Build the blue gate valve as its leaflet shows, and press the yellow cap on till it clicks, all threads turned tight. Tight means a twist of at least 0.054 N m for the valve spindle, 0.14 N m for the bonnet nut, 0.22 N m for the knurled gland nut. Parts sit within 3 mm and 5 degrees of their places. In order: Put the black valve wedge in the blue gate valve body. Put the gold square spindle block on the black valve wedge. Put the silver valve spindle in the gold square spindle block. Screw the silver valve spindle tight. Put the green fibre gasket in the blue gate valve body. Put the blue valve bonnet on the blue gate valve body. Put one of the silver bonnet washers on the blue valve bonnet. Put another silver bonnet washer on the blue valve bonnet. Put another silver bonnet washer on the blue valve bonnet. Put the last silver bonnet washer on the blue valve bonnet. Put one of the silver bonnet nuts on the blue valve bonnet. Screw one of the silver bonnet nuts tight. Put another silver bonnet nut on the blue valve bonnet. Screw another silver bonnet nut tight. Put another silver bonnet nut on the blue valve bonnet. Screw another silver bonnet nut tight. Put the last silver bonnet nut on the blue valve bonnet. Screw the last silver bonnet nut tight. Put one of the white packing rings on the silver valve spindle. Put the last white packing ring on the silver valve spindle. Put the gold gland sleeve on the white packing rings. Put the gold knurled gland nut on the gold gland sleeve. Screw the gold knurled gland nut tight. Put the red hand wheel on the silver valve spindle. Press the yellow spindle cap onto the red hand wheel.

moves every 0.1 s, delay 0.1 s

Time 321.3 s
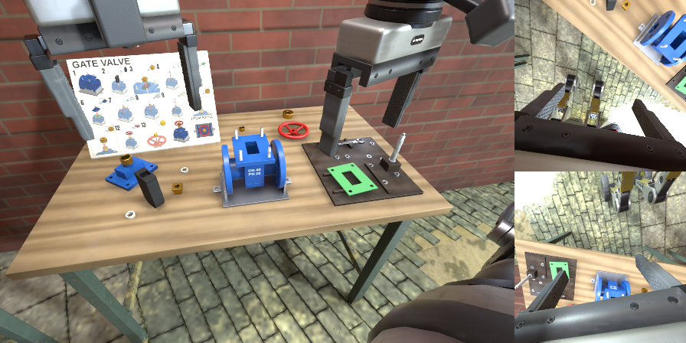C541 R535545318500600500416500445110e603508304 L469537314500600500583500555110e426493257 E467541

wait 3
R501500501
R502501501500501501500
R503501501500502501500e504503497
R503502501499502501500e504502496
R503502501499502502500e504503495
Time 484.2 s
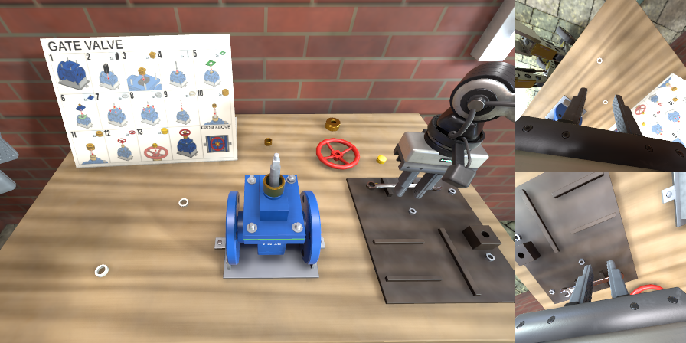C549 R577601323500600500400500505024e622526271 L431554295500600500449500586043e377511249 E500549

R527524502500482500500
R514519501
R505511500500498499500
R501504500
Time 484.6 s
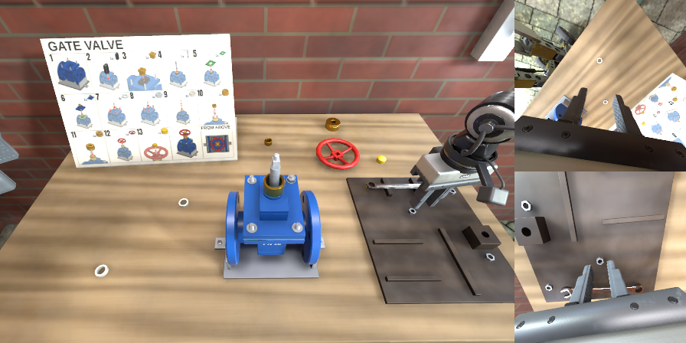C549 R587610324499600500401499484024e624529267 L431554295500600500449500586043e377511249 E500549

hold
hold
R500505500
R500510499
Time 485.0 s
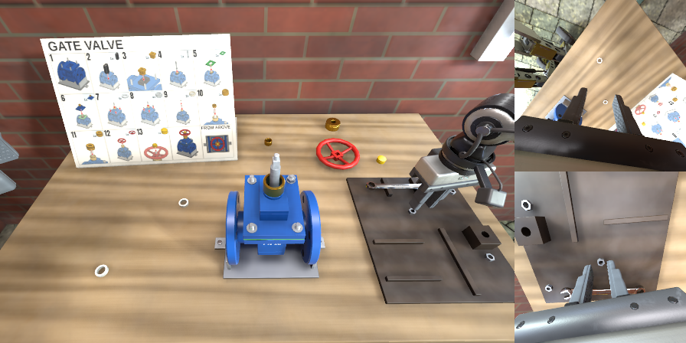C549 R588611324500600500401500483024e624530267 L431554295500600500449500586043e377511249 E500549

R500513499
R500513500
R500512500
R500510500e499500502
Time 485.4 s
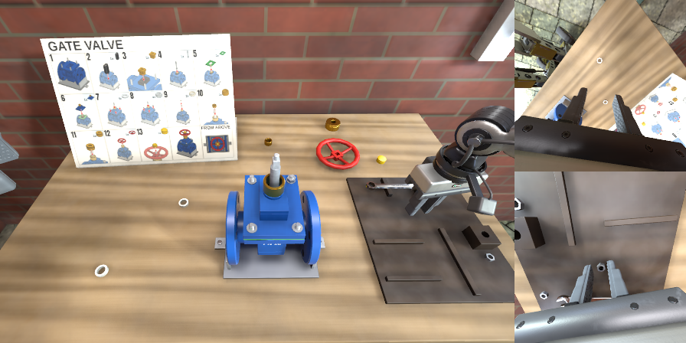C549 R588616323500600500401500483024e624531268 L431554295500600500449500586043e377511249 E500549

R500507500e499499502
R500504500e499499502
R500502500500501500500
hold
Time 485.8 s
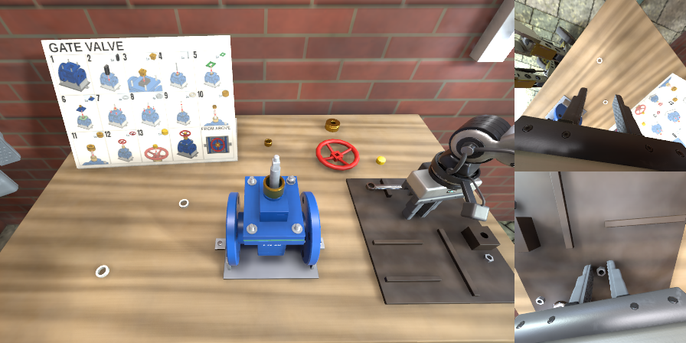C549 R588620323501600500401500483024e623532270 L431555295500600500449500586043e377511249 E500549

hold
R500500500500500500483
hold
hold
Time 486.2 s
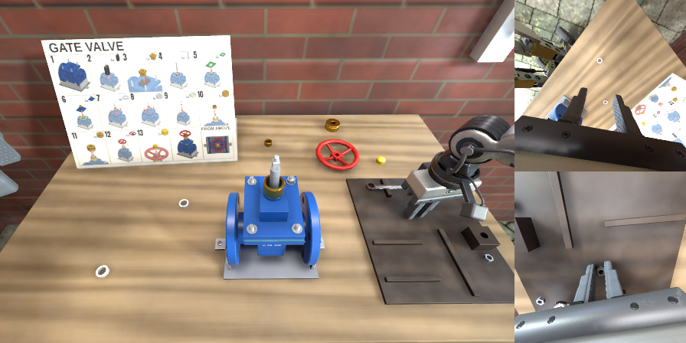C549 R588620323500600500401500484012e623532270 L431555295500600500449500586043e377511249 E500549

hold
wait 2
R498488498
R494476496500499501500
R481467489500498500500
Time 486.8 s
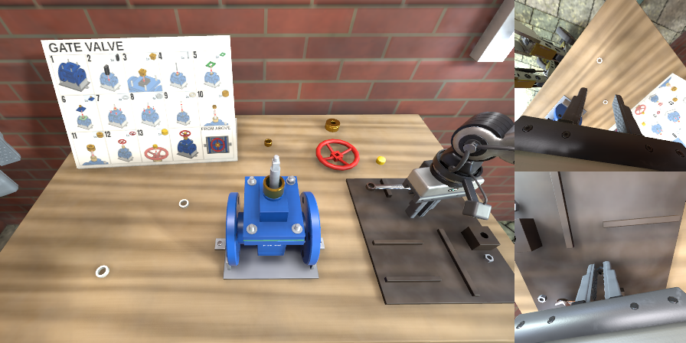C549 R587616323500600500401500484012e623532269 L431555295500600500449500586043e376511249 E500549

R468464481500497500500
R460465476500497500500
R456468473499496500500
R455469473499495500500e492487513
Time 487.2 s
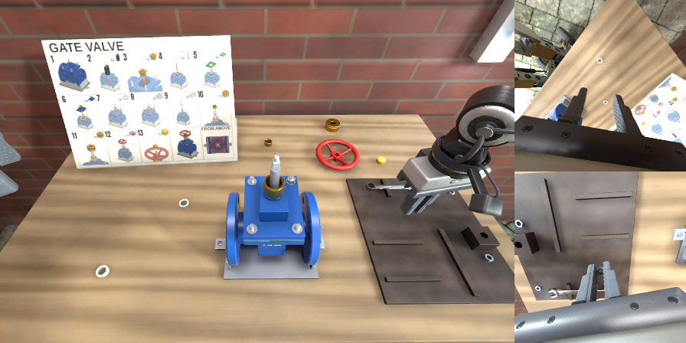C549 R575603316500600501402500480012e625528267 L431555295500600500449500586043e377511249 E500549

R455469473500495500500e489484517
R455470472499495500500
R455470473499495500500
R453471475499495500500
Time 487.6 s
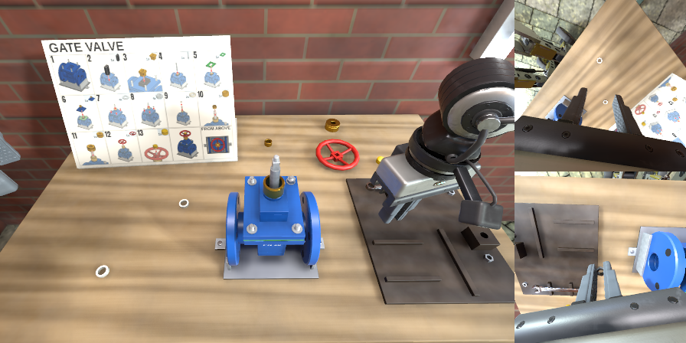C549 R554588302501600500404501472012e620522274 L431555295500600500449500586043e377511249 E500549

R452471477500495501500
R449473480500495501500e460474533
R447476484499495500500e451473534
R443481492499495500500e444480534
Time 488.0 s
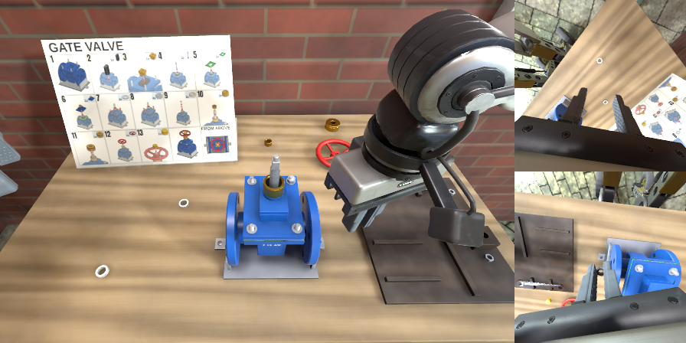C549 R533576293501600501406501465012e606512287 L431555295500600500449500586043e376511249 E500549

R441487499500496501500e442487530
R442496505500497501500e442492524
R447504508500497501500e447498518
R463511508
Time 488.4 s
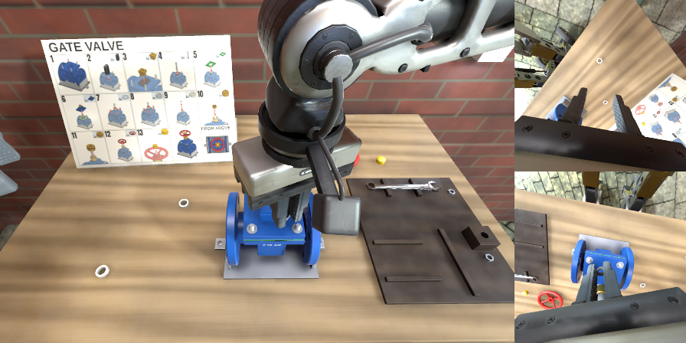C549 R511571292501600500408501460012e581505300 L431555295500600500449500586043e377511249 E500549

R480515505
R492511503
hold
hold
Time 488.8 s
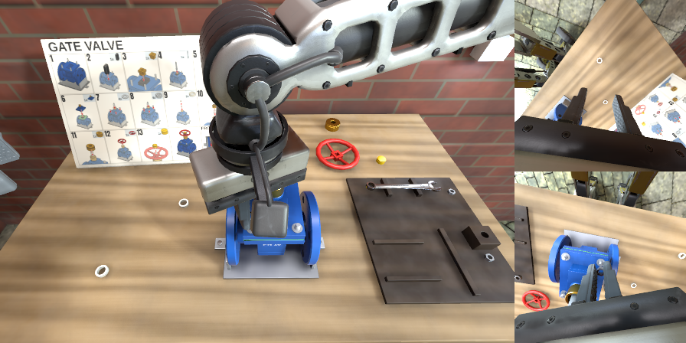C549 R500576294501600500409501459012e570507303 L431554295500600500449500586043e377511249 E500549

hold
R500504500
R500509500
R500512500
R501511500
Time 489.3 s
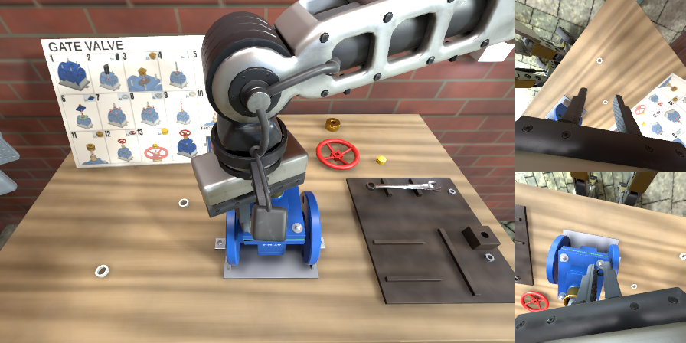C549 R500578294501600500409501459012e570508304 L431554295500600500449500586043e377511249 E500549

R500509500
R500507500
R500505500
R500503500
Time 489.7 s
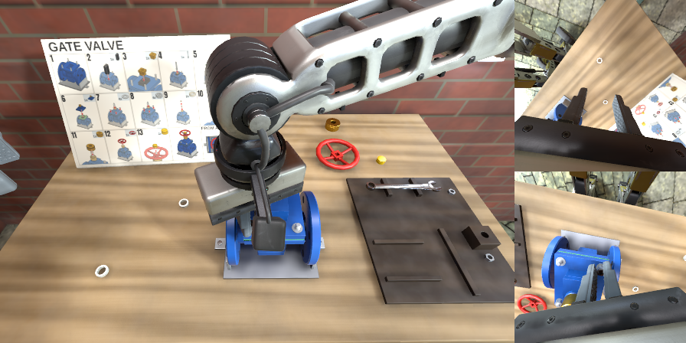C549 R500582294501600500409501459012e569511305 L431554295500600500449500586043e377511249 E500549

hold
hold
R499501500500523500500
R498501500500547500500
R498501500500556500500e495490498
